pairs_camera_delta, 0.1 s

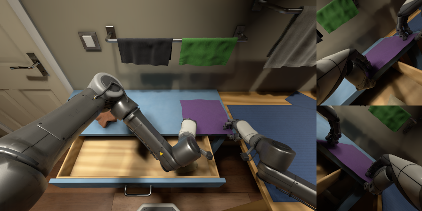R 354 133 675, -7 33 94, -16 -94 31, 21, tips 16 33 133, 25 68 135, 7 72 135, -11 65 131. L 156 134 675, 9 37 93, -22 91 -34, 33, tips 14 -26 134, 25 -76 135, 7 -74 135, -11 -75 132. Base. Head 0 47. Camera 1413, 0 -68 -73

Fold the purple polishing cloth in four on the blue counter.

R: position x=+0 y=+2 z=+1 rotation rx=+0.4 ry=-0.4 rz=+0.4 grip=-1 thumb thumb_x=+0 thumb_y=-1 thumb_z=+0 index index_x=+0 index_y=+0 index_z=+1 middle middle_x=+0 middle_y=-1 middle_z=+0 ring ring_x=+0 ring_y=+1 ring_z=+0 | L: position x=+0 y=+1 z=+1 rotation rx=+0.4 ry=+0.0 rz=+0.0 grip=-1 thumb thumb_x=+0 thumb_y=-2 thumb_z=+0 index index_x=+0 index_y=+0 index_z=+0 middle middle_x=+0 middle_y=-1 middle_z=+1 ring ring_x=+0 ring_y=+1 ring_z=+0 | base forward=+0 left=+0 turn_left=+0.0 | head pan=-0.1 tilt=+0.0
